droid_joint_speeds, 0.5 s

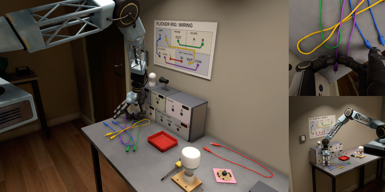R joints 16 71 29 83 -32 40 -108, 772 75 22, -11 13 -99, -65 74 17, 0, tips 0 -13 157, 30 106 171, 0 8 159, -30 111 168. Torso joints 678. Base. Camera -19 -688 620, 71 59 -38, 64 -77 -1

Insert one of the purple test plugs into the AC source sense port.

[0.01, -0.06, 0.02, 0.03, 0.01, 0.03, 0.00, 1.00, 0.000, 0.005, -0.001, 0.000, -0.002, 0.001, 0.000, -0.005, -0.003, 0.000, -0.021, 0.010, 0.000, 0.000, 0.000, 0.000]
